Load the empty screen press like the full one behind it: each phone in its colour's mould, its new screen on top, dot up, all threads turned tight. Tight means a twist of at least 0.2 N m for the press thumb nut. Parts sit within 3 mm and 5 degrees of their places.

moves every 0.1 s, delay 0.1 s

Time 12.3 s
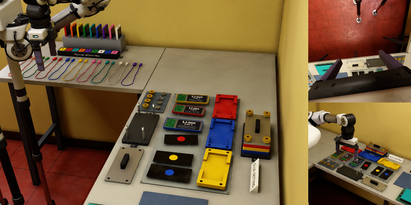C531 R404649570500600500513500599110e439618649

hold
B504499500
B516496500
B531493500
B545490500
B554488500
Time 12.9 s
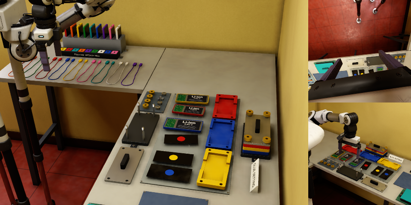C531 R415649566500600500513500599110e449618645

B559487500
B557487500
B551489500
B540491500
B526494500
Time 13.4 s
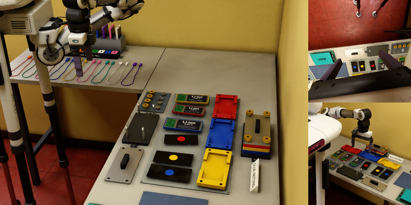C531 R442649556499600500513500599110e476618636

hold
hold
hold
hold
hold
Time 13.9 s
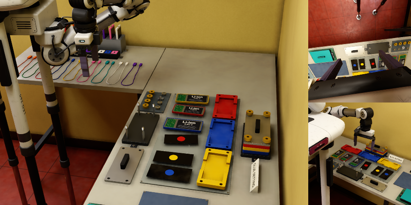C531 R444649556500600500513500599110e478618635

hold
hold
R502504503500496500500
R506509506500491500500
R512517512500484500500
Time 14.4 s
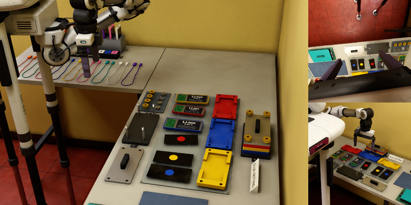C531 R445651557500600500507500600110e478618637

R517523517500476500500
R521530521500470500500
R523533523500466500500
R524535525500465500500
R525535525500464500500
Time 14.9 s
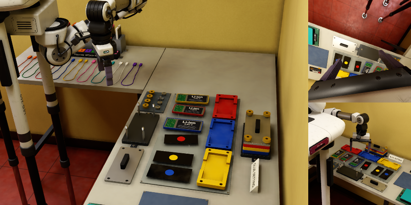C531 R456666567500600500455500589110e473622655

R525535525500464500500
R524535525500465500500
R524535525500465499500e487513527
R523535523500465499500e492522524
R520534519500469500500e494520518
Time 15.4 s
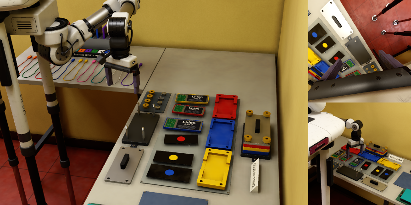C531 R469685580500600500410500544110e467629671

R515534515500476500500
R509533510500486500500
R505532506
R503526502
R501517500
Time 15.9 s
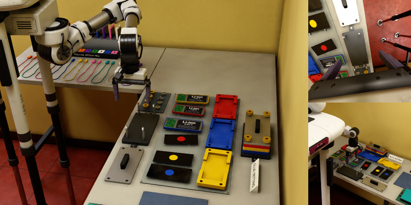C531 R474702585499600500403499522110e466636675

R500508500
hold
hold
hold
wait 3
R500494500
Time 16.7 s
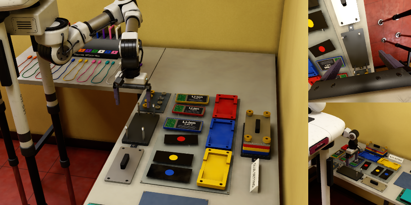C531 R474704585500600500403500523110e466637675

R502488499500500500494
R515489498
R531495496
R544504494
R550511492
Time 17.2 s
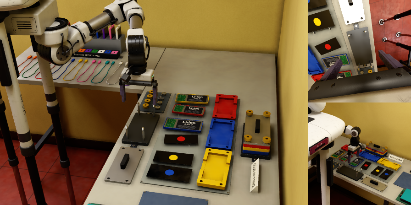C531 R485701583499600500403499523104e468636672

R553515492
R554515492
R554515492500501499500
R554515492
R553515492
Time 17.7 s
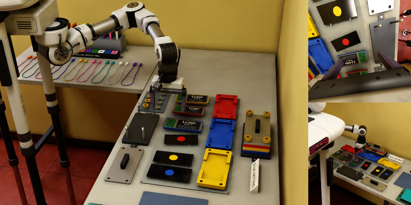C531 R512708579499600500403499524104e477643662

R554515492
R554515492
R554516492
R554515492
R553516492
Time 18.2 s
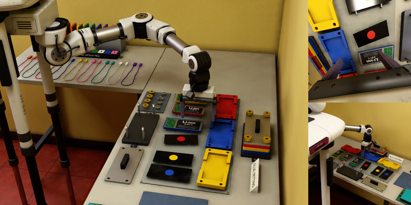C531 R540716575499600501403499524104e485650646

R547518493
R539521494499501499500
R524520496
R509517498
R501509499
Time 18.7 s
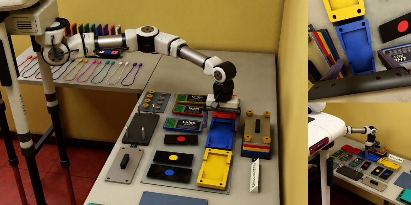C531 R555726572499600500403499524104e488657632

R500503500500500499500
hold
hold
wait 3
R500503500
R500507500
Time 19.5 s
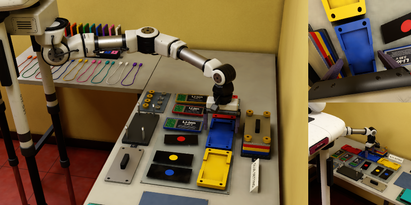C531 R555727572500600500403500524104e488657632

R500512500
R500513500
R500510500
R500506500
R500503500
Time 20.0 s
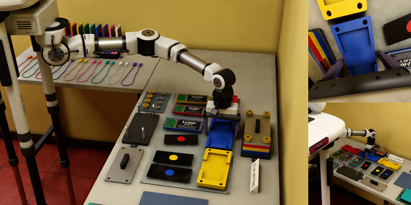C531 R555732572500600500403500524104e488660632

hold
hold
R500500500500500499460
R500500500500500499460
R500500500500500500460
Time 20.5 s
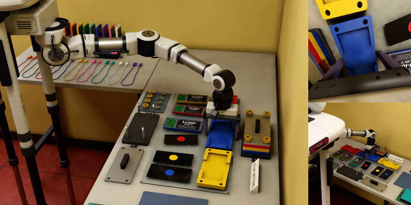C531 R555732572501600500403501525104e488660632

R500500500500500500460
R500500500500500500490
R500500500500500500490
R500500500500500500490
hold
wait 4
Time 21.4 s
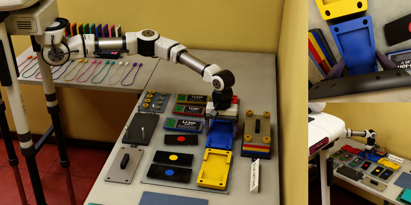C531 R555732572501600500403501525092e488660632

hold
R500494500
R499488501
R490480503
R479476505
R465478507
R454485509500500501500
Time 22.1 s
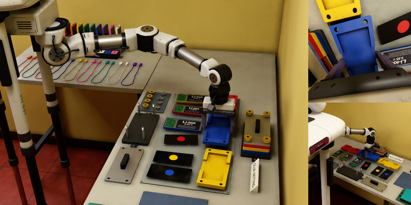C531 R550724574501600500403501524092e486654641

R449489511
R448490511e486492535
R448490511
R448490511500499501500
R449490511
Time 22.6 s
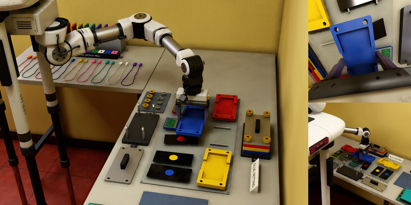C531 R524718579501600500403501524092e479648660

R449490511
R448490511
R448490511
R449489511
R450491510
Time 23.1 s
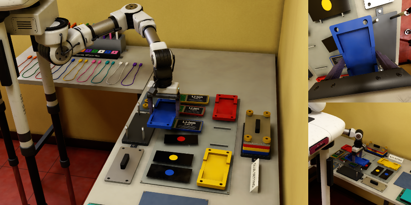C531 R498713586501600500403501524092e469643673

R455496509
R463502508
R478508504
R491511501
R499508500
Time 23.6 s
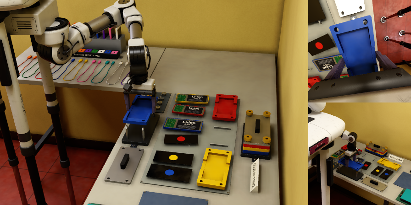C531 R480714589501600500403501524092e465642678

R500503500
hold
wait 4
R500500500
R500501500499500500500
R500503500
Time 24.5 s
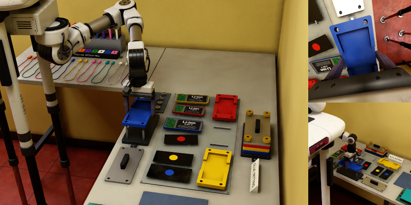C531 R480716589500600499403501524092e465643678

R500503500
R500504500
R500505500
hold
hold
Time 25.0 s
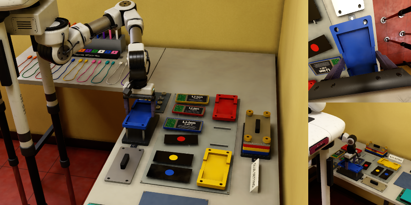C531 R480718590500600499403501524092e465644678

hold
R500504500
R500510500
R500517500
R500522500
R500523500
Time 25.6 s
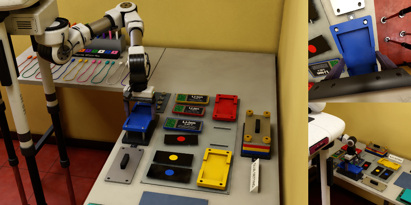C531 R480723590500600499403501524092e466647678

R500521500e503514498
R500514500e502512498
R500508500
hold
R500501500500499500510
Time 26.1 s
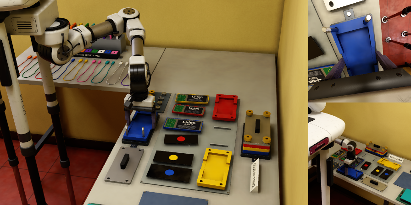C531 R480731589500600499403501524092e467652677

R500500500500499500508
hold
hold
hold
hold
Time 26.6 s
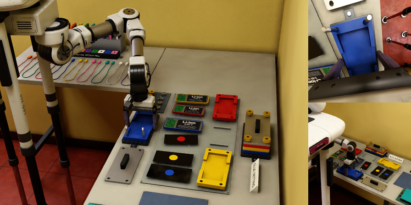C531 R480731589500600499403501523100e467652677

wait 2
R500494500
R502489500500498501485
R508485500500487501500
R517484501500474500500
R527488501500467500500
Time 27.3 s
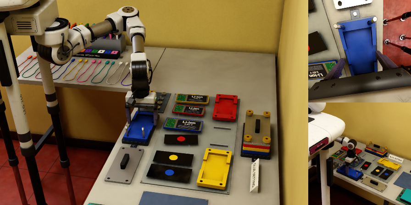C531 R483726589500600499400500505085e467649677

R535494501501465500500
R539497501501464501500
R540497501500464500500
R539497502500464500500
R539498501500464500500
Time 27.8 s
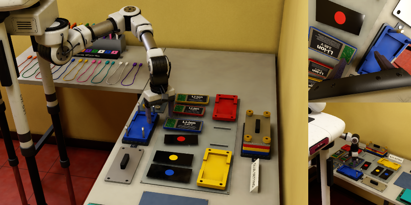C531 R502723590500600500417499444085e470649673

R539498501500464500500
R538499501500465499500
R532503501501465499500
R524509501501468500500e507507491
R513513501500477500500e505510494
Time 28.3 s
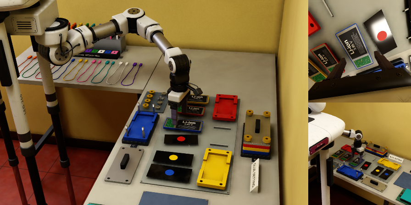C531 R520724590499600500467500406085e474650667

R505512500500488500500e501509500
R500507500500496499500e501504499
R499503500
hold
R500500500500500500500
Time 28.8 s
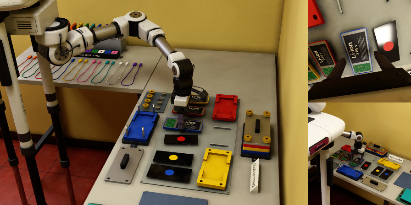C531 R521728590500600500477500403085e475652667

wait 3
R501504501500501500500
R502508501
R501510501
R500508500
hold
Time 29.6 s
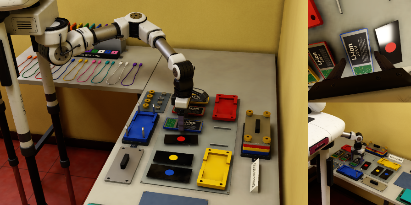C531 R521731591500600500476500403085e475654666

hold
R500500500499501500460
R500500500499501500460
R500500500500500500460
hold
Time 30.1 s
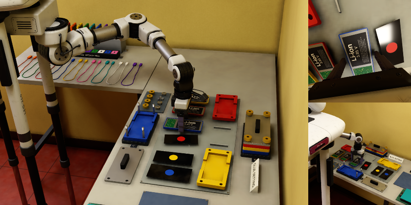C531 R521732591500600499476499403085e475654667

R500500500500500500460
R500500500500500500490
R500500500500500500490
R500500500500500500490
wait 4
R500494500
R500487500500502500500
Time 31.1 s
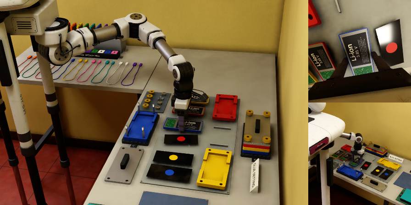C531 R521731591500600500476500403072e475654667

R499475500500511501500
R496467500501522501500
R486466500501530501500
R473472500501535501500
R461481499500537502500
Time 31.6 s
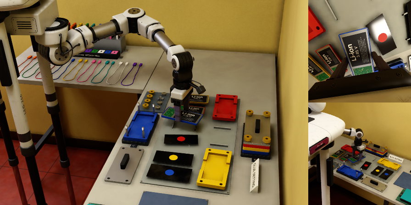C531 R517718591499600501445500416072e473646669

R452488499500537502500
R449491499500536502500
R448492500500536502500
R449491499500536503500
R451494499500536503500
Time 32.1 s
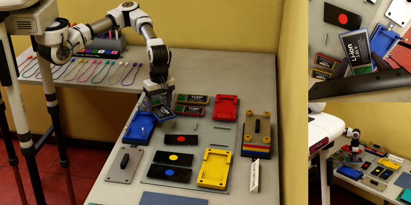C531 R493712591497600502405498468072e467643676

R463506499499535503500
R477520500499532502500e500518504
R489528500499523502500
R497529499500513501500
R500524499500506501500
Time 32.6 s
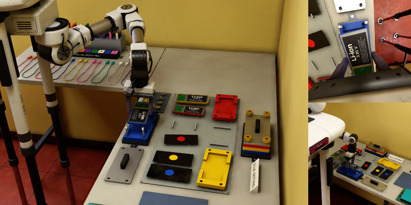C531 R479719590495600504402494520072e467650677

R500517500
R500509500
R500503500
hold
hold
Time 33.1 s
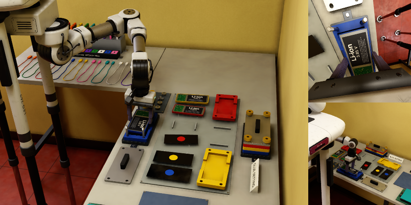C531 R479725590494600504403494523072e468652676

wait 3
R501501499
R502503499500499500500
R502504499
R502503498
R502502497
R502501497
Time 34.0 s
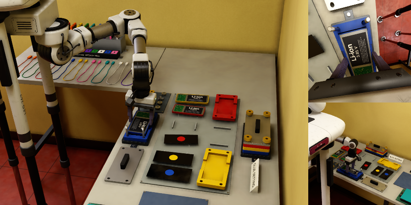C531 R480727590494600504403494522072e469653675

R501501498499500499500
R500502499
R500504500498500497500
R499505501497500497500
R499506501497500497500
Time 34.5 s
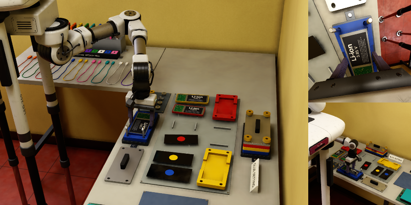C531 R480728589497600502403497523072e468654677

R499505501498500498500
hold
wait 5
R500501500
R500501501
hold
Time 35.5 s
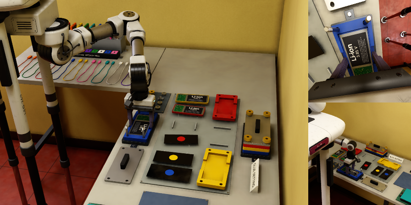C531 R480730590499600500403499523072e467655678

hold
hold
R499501500500500499510
R500501500500500499508
hold
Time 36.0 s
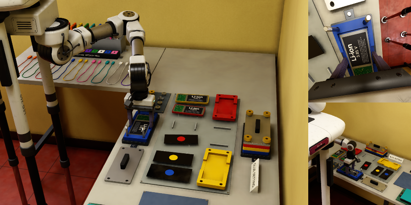C531 R480730590500600499403500523074e466655678

R500501500
hold
hold
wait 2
R500494500
R500486500500498500500
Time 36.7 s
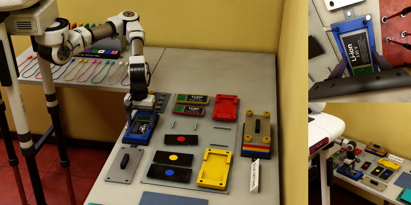C531 R480730590500600499403500523080e466655678

R501473497500490500500
R503465491500481501492
R510470475500475501500
R516482460500473500500
R520492450501473500500
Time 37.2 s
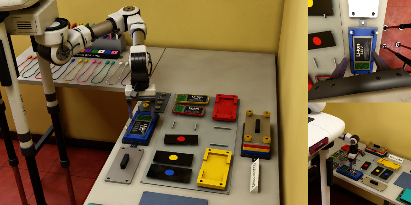C531 R483716580500600499401500490072e472648670

R521497448500474500500
R521500447500475500500e527504450
R520501447500475500500
R521501447500475500500
R521500448500475500500
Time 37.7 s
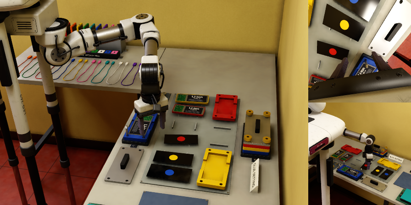C531 R494715553499600500415500447072e485648642

R521500448500475499500
R521501448500475499500
R521506449499474499500
R520513453499473500500
R515524466500473500500
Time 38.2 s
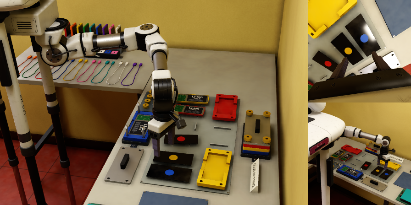C531 R503718526499600500449500414072e489650615

R509533479500476499500
R505530491500484499500
R502521498499492500500
R501510500499497499500
hold
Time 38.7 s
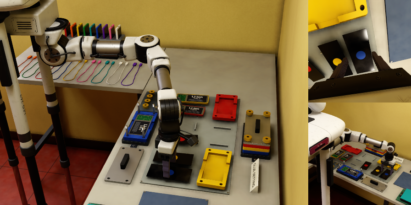C531 R506730521500600500472500404072e489657608

R499500500500500500500
hold
R500500501
hold
hold
hold
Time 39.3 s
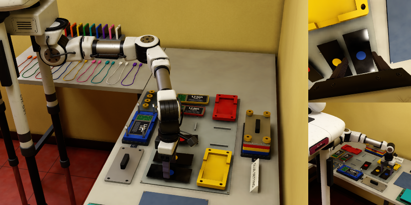C531 R506730521500600500472500404072e489657609

R500503498500499500500
R499506497500498500500
R499508497500498500500
R500506499
R500503500
R500501500
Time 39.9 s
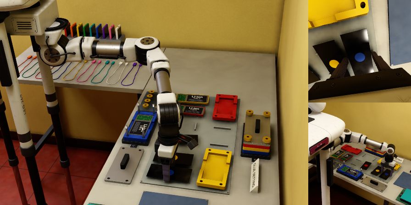C531 R505732520500600500474500403072e489658608

hold
R500500500500500500487
hold
hold
hold
hold
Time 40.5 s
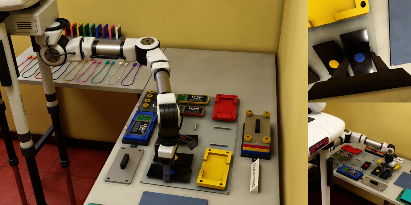C531 R505733520500600500474500403066e489658608

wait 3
R500493500
R500485500500501500500
R499473503500509500500
R496465509501518500500
R491469524501525500500
